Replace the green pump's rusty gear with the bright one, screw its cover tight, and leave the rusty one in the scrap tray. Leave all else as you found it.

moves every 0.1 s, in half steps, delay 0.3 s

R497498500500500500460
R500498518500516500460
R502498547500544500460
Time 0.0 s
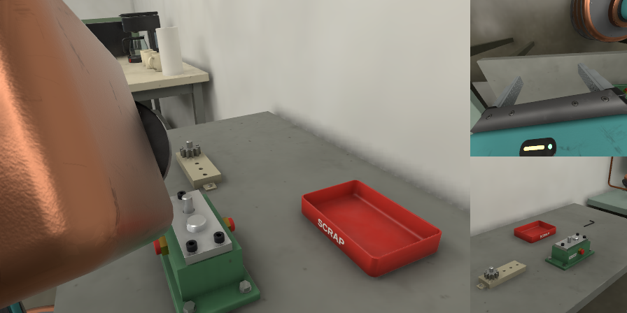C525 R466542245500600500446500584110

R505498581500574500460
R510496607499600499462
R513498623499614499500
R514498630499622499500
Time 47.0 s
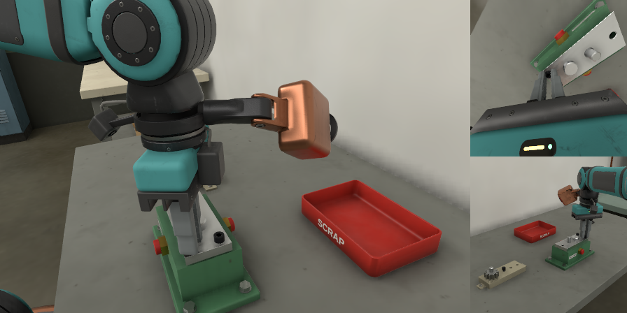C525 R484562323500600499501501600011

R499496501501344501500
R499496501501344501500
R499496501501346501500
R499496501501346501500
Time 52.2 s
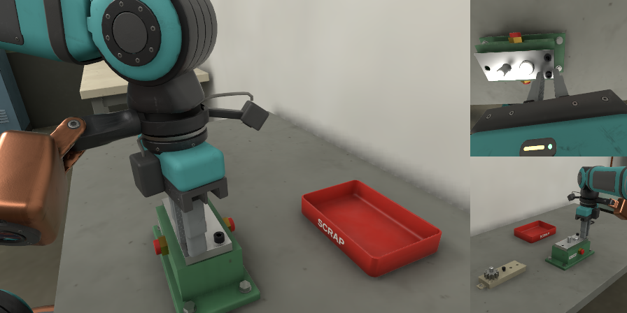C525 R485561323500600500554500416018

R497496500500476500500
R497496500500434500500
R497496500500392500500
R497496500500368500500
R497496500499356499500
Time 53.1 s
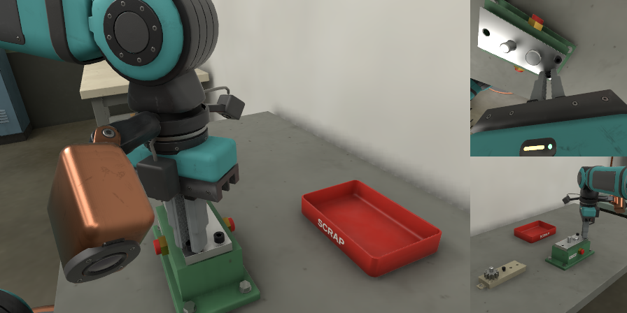C525 R484561323499600500594501465011

R499496499501350499500
R499496499501350499500
R499496499501350499500
R500496500501350499500
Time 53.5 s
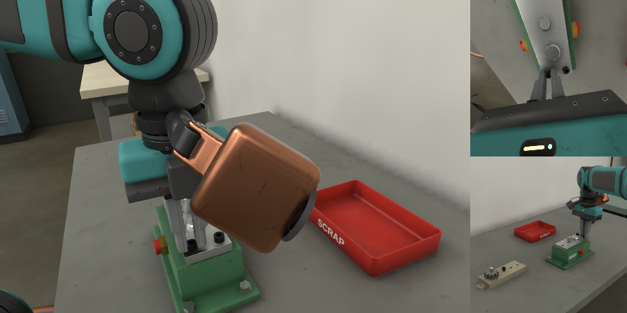C525 R484561323499600500590501543011

R500496500501350499500
R500496500501350499500
R500496500501352499500
R499496501501352499500
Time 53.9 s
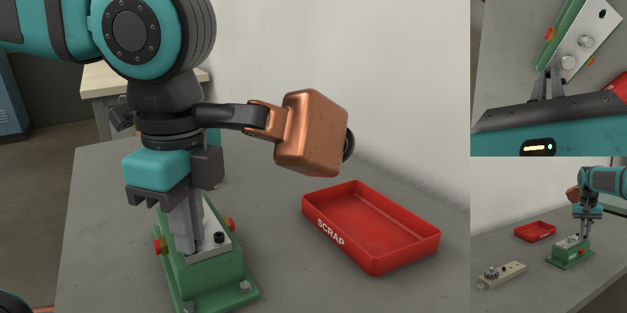C525 R484561323500600500531501595011

R499496501501352499500
R499496501500350500500
R499496501501350501500
R499496501501350501500
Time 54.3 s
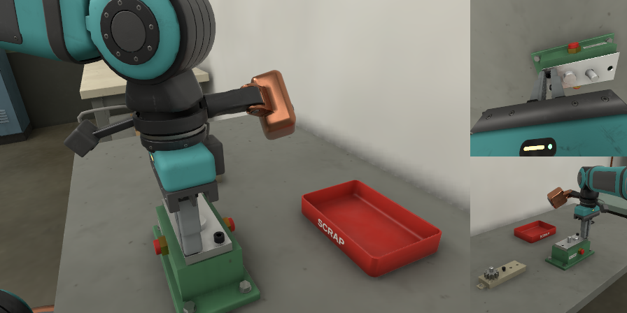C525 R484561323500600500453500588011

R499496501501350501500
R499496501501350501500
R499496501500350500500
R499496501500350500500
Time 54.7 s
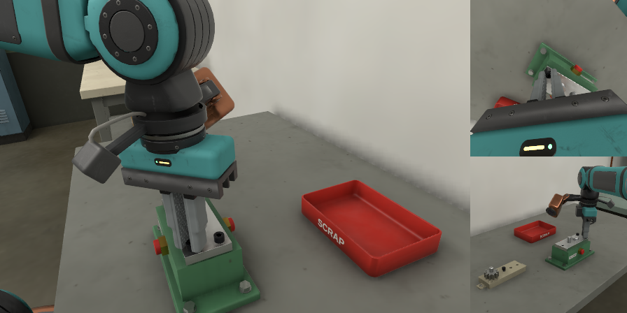C525 R484561323500600500404500527011

R497496503500350500500
R497496503500376500500
R497496503500418500500
hold
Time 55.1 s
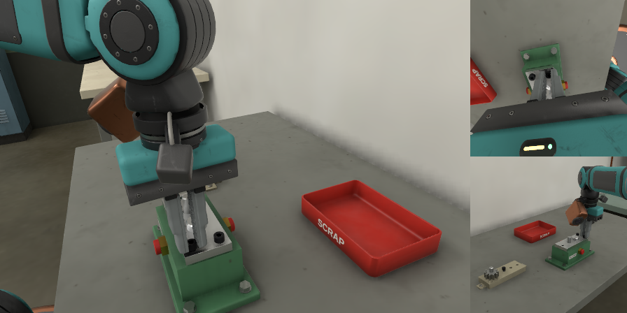C525 R485561323500600500414500449011

hold
hold
hold
hold
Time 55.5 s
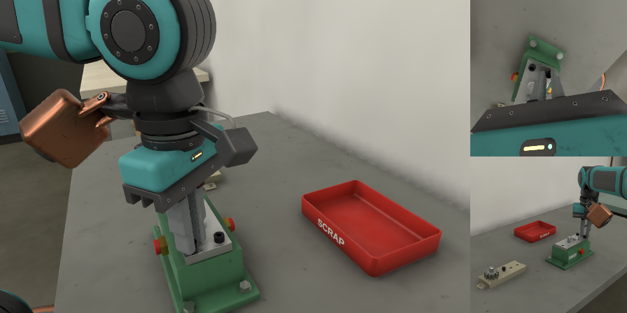C525 R485561323500600500452500412011

R496498501500500500510
R496498501500500500508
hold
hold
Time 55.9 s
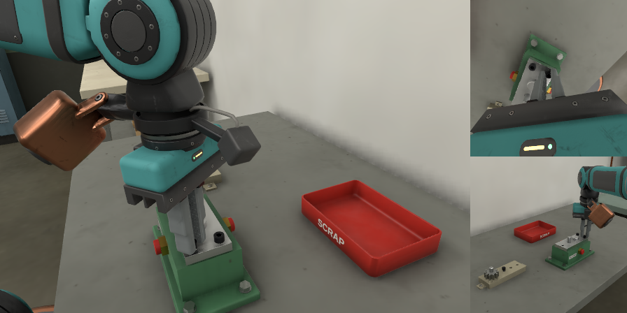C525 R485561323500600500454500411011

R497498500500526500500
R499498501500568500500
R499498501500608500500
R499498501500634500500
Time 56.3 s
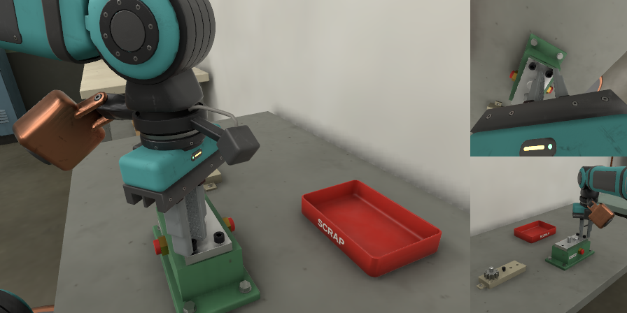C525 R484561323500600500455500411019

R499496499500644500500
R497496500500648500500
R497496500501650499500
R497498500501650499500
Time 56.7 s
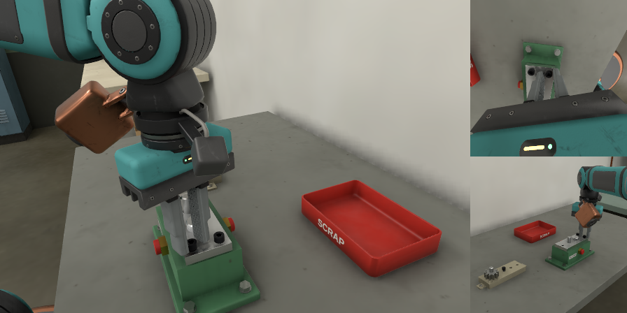C525 R484561324500600500420500440019

R497498500501650499500
R497498500500650500500
R497498500499650499500
R497498500499650499500
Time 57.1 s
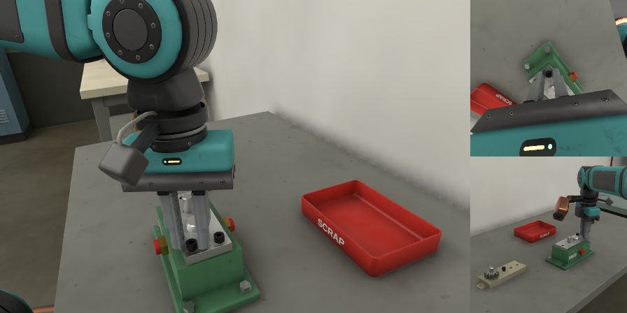C525 R484561323500600500401500515019

R497498500499648499500
R499498501499648499500
R499498501499648499500
R499498501499650499500
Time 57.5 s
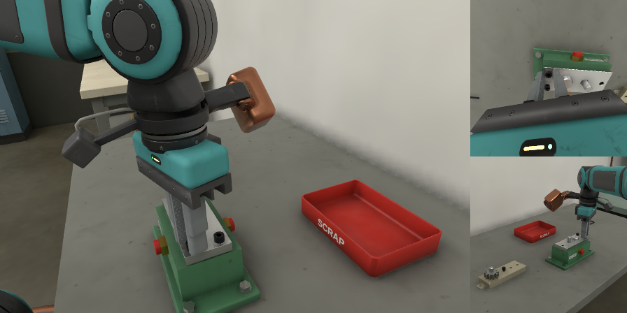C525 R484561323500600500443500582019

R497498500499650499500
R497496500500650500500
R497496500500650500500
R497498500500650500500
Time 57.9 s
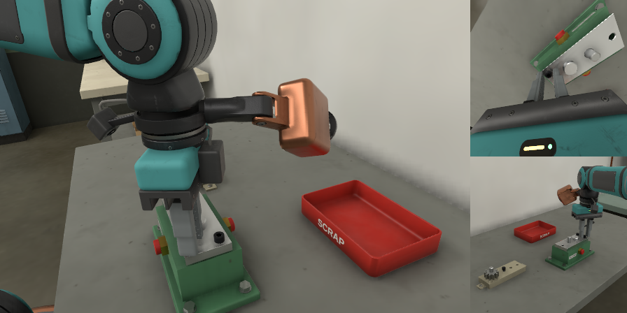C525 R485561323500600500519500598019

R497498500500650500500
R497498500499650501500
R499498501499650501500
R499498501499650501500
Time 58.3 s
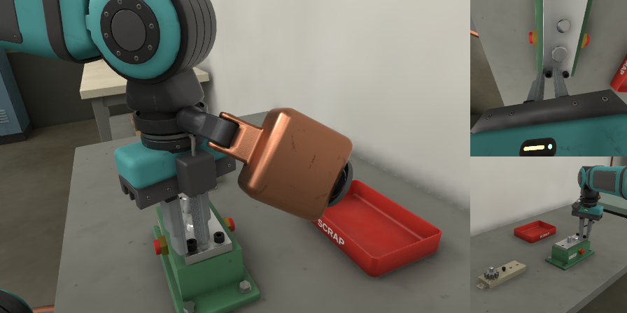C525 R484561323500600500584500554019

R499498501499648501500
R497498500500648500500
R497498500500626500500
R497498500500584500500
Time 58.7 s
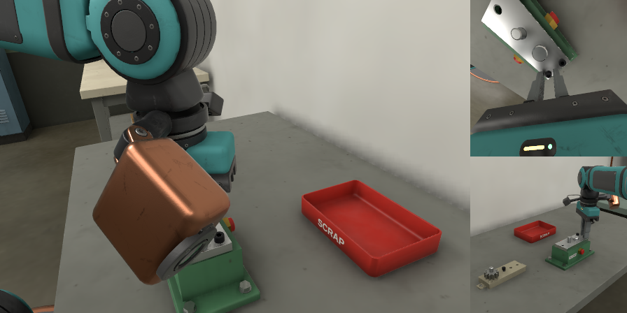C525 R484561323500600500597500477019

hold
hold
R497498500500504500481
hold
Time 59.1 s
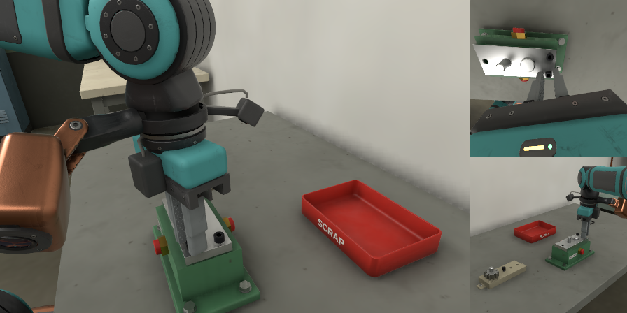C525 R484561323500600500559500420019

hold
hold
R497496500500476500500
R497496500500432500500
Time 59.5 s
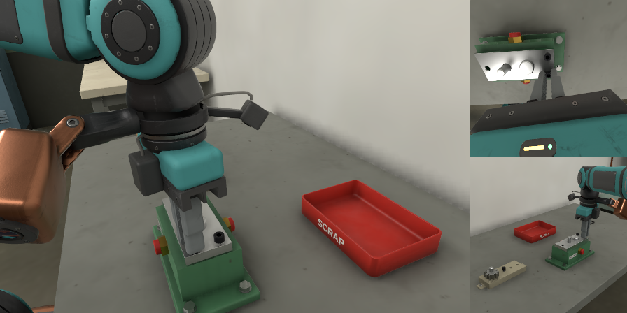C525 R484561323500600500554500416011

R497496500500392500500
R497496500500366500500
R497496500500356500500
R499496501500352500500
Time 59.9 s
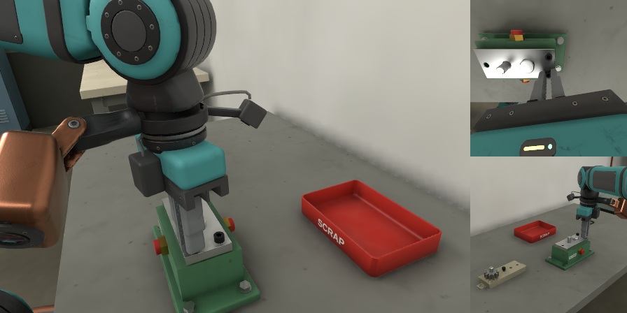C525 R484561323500600500563500422011

R499496501499352499500
R499496501500352497500
R497496500501352499500
R497496500501350499500
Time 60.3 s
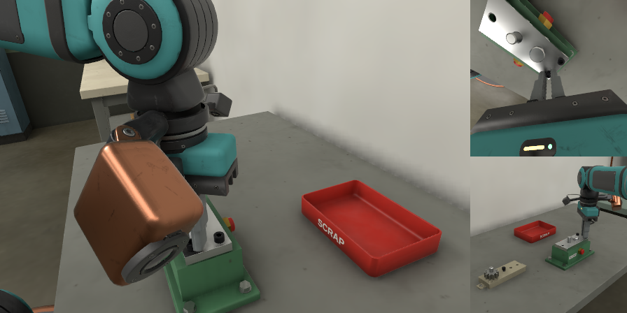C525 R484561323499600500599501485011

R497496500501350499500
R497496500501350499500
R499496501501350499500
R499496501501350499500
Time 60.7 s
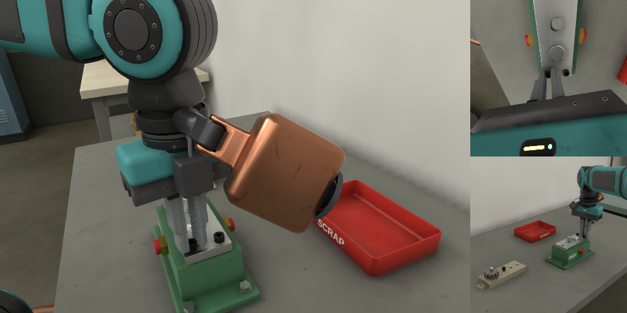C525 R484561323499600499580501560011

R499496501501350499500
R499496501501350501500
R499496501501350501500
R499496501501350501500
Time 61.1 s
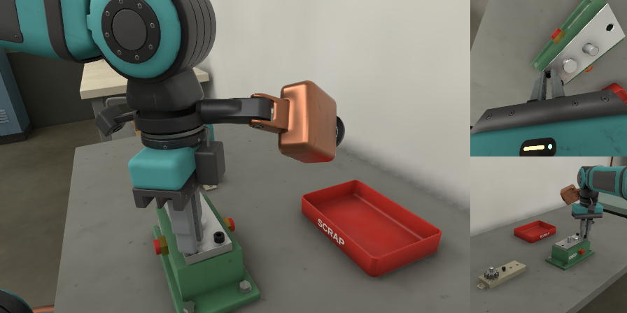C525 R484561323500600499511501599011

R497496500503352500500
R497496500503352500500
R497496500501352501500
R497496500500350500500
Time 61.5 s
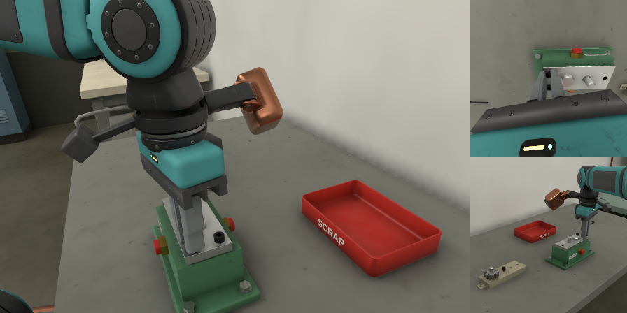C525 R484561323500600499436501577011

R499496501500350500500
R499496501500350500500
R499496501500350500500
R499496501500350500500
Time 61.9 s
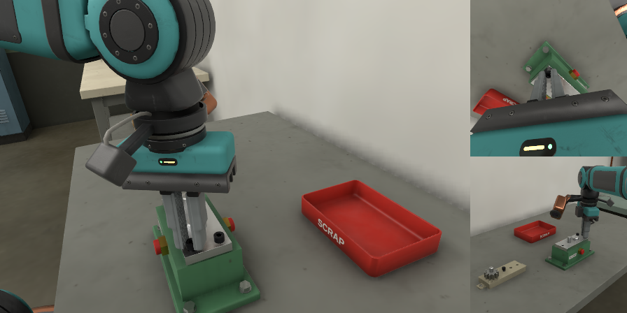C525 R484561323500600500400500508011

R497496500500374500500
R497496500500418500500
hold
hold
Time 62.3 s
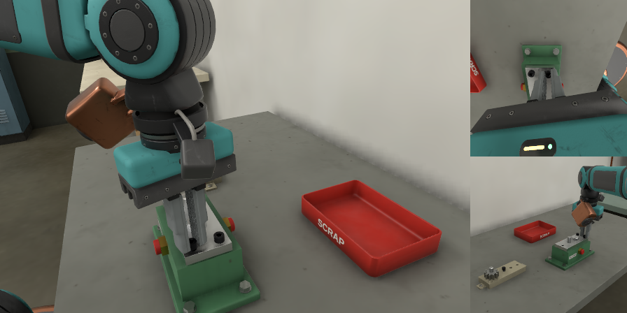C525 R484561323500600501426500433011

hold
hold
hold
R499498501499498499510
